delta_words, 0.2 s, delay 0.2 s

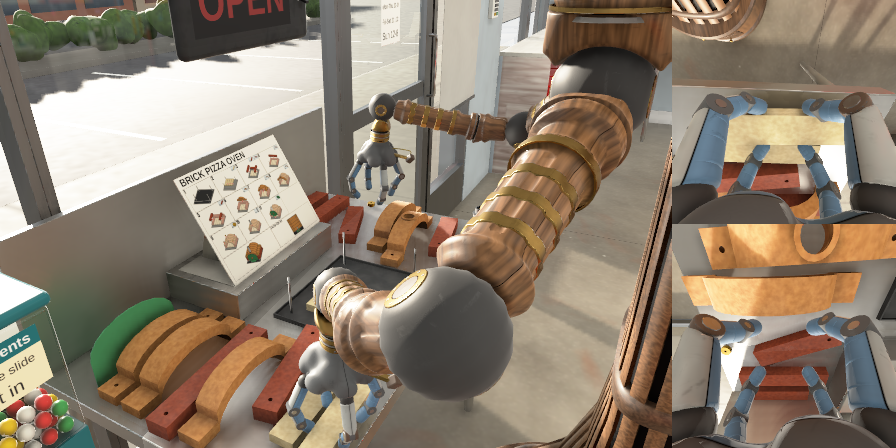R 101 654 1589, -9 99 5, -96 -7 -25, 92, tips 0 -56 179, 56 0 179, 0 56 179, -56 0 179. L -28 746 721, -5 100 3, 29 4 -96, 76, tips 0 48 178, 47 2 178, -1 -47 177, -47 -2 178. Base. Camera 787, -2 43 90, 100 4 0

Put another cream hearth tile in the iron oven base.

R right 0 open 1t500500500i500500500m500500500r500500500 L right 5 up 79 away 22 ccw 2 close 15t500490497i486496495m503513496r515505495 B500500500
